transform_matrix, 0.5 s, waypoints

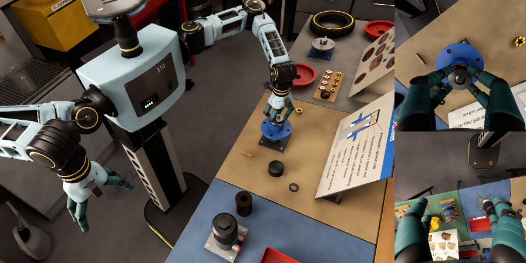R 318 -353 394, 0 0 -100, 0 100 0, 112, tips 19 -66 131, 19 66 131, -19 66 131, -19 -66 131. L 397 328 140, 0 0 -100, 33 94 0, 24, tips 19 19 131, 19 -21 131, -19 -22 131, -19 21 131. Base. Camera 736 -374 951, -51 42 -75, 74 66 -13
right matrix: -1.000 0.000 -0.002 0.318 0.000 1.000 0.001 -0.353 0.002 0.001 -1.000 0.394; gripper: 0.112; thumb: 0.019 -0.066 0.131; index: 0.019 0.066 0.131; middle: -0.019 0.066 0.131; ring: -0.019 -0.066 0.131
left matrix: -0.943 0.333 0.000 0.397 0.333 0.943 -0.002 0.328 0.000 -0.002 -1.000 0.140; gripper: 0.024; thumb: 0.019 0.019 0.131; index: 0.019 -0.021 0.131; middle: -0.019 -0.022 0.131; ring: -0.019 0.021 0.131
base: 0.000 0.000 0.000

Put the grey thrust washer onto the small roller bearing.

right matrix: -1.000 0.000 -0.003 0.318 0.000 1.000 0.001 -0.352 0.003 0.001 -1.000 0.395
left matrix: -0.943 0.333 -0.001 0.416 0.333 0.943 -0.004 0.312 -0.001 -0.004 -1.000 0.180; gripper: 0.049; thumb: 0.018 0.032 0.131; index: 0.019 -0.033 0.131; middle: -0.019 -0.032 0.131; ring: -0.019 0.032 0.131
